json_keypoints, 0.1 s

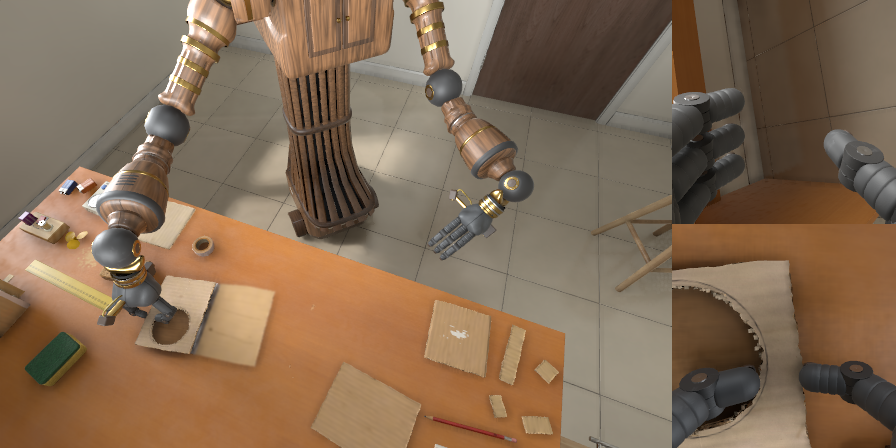R 574 -669 773, 19 -21 -96, -56 -82 7, 21, tips 0 -23 129, 23 89 140, 0 16 131, -23 89 139. L 665 67 727, 3 -71 -70, -34 65 -68, 49, tips 0 34 145, 23 -32 146, 0 -32 146, -23 -32 146. Camera 983 -353 1545, -51 19 -84, 39 92 -3
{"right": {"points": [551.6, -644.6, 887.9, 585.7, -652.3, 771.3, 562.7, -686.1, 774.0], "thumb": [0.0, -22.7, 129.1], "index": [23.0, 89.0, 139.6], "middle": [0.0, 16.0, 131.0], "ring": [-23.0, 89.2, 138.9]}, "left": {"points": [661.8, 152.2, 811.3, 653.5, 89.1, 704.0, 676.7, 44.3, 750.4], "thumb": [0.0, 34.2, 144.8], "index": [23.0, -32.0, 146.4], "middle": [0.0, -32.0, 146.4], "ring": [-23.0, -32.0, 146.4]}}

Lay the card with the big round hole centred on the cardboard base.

{"right": {"points": [551.9, -643.1, 876.3, 582.0, -657.5, 760.3, 567.3, -678.9, 762.0], "thumb": [0.0, -19.8, 128.0], "index": [23.0, 89.3, 139.4], "middle": [0.0, 12.0, 129.7], "ring": [-23.0, 90.1, 138.4]}, "left": {"points": [661.4, 152.0, 811.5, 653.1, 89.1, 704.0, 676.5, 43.9, 750.9], "thumb": [0.0, 34.6, 144.8], "index": [23.0, -32.5, 146.2], "middle": [0.0, -32.5, 146.2], "ring": [-23.0, -32.5, 146.2]}}
